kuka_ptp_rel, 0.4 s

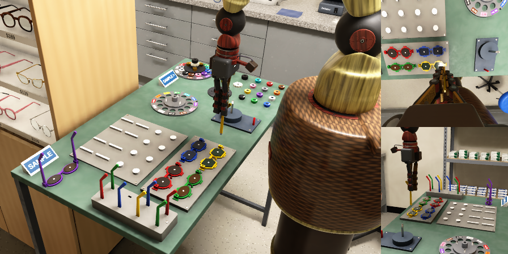R joints 17 18 14 139 1 9 7, 354 -95 154, 1 0 -100, -42 -91 0, 3. Torso joints 414. Base. Camera 378 920 754, 6 -83 -55, -100 -9 3

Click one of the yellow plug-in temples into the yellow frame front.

PTP_REL {A1 0.13, A2 3.67, A3 2.80, A4 -1.77, A5 1.43, A6 -4.72, A7 -1.57}
GRIP(0.0)
